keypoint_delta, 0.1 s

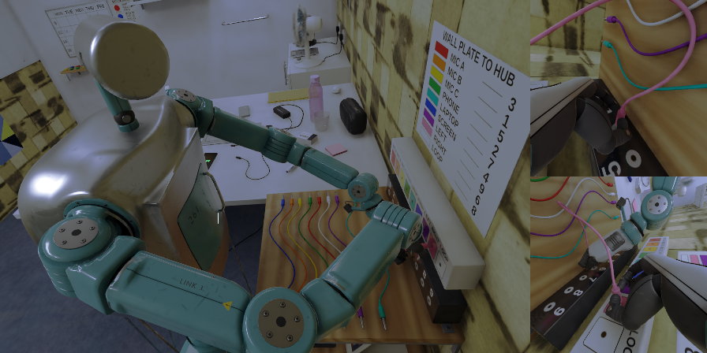R 269 603 456, 58 80 -11, 2 12 99, 2, tips 19 35 107, 19 58 108, 6 46 62. L 278 747 553, 60 80 4, 11 -13 99, 2, tips 19 -34 107, 18 -57 108, 6 -45 63. Base. Camera 778, -9 60 79, 99 15 0

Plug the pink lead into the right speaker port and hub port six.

R505499500501501504501499495t502524483i504479485m500500500 L506499500499501495500499504t502476484i505521484m500500500 B500500500
